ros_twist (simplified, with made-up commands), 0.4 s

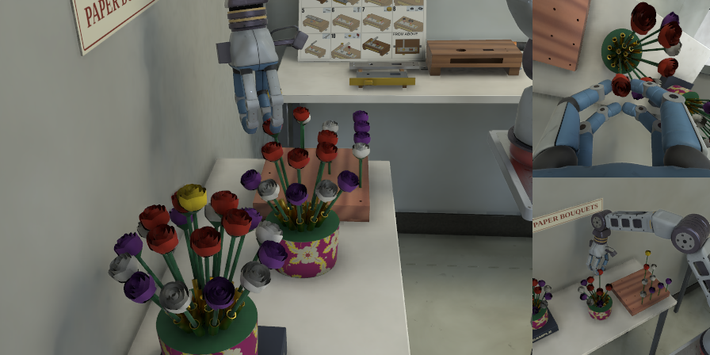R 846 303 204, -10 20 -97, -37 90 23, 20, tips 18 -18 146, 18 19 146, -18 8 142, -18 -8 142. Camera 705 1178 575, 14 -87 -47, -99 -13 -5

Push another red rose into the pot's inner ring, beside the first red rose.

twist: {linear: {x: 0.003, y: -0.001, z: 0.010}, angular: {x: 0.00, y: 0.00, z: 0.00}}
gripper: {position: 0.021}
thumb: {thumb_x: 0.000, thumb_y: -0.021, thumb_z: 0.007}
index: {index_x: -0.003, index_y: 0.030, index_z: 0.010}
middle: {middle_x: 0.000, middle_y: 0.000, middle_z: 0.000}
ring: {ring_x: 0.000, ring_y: 0.000, ring_z: 0.000}
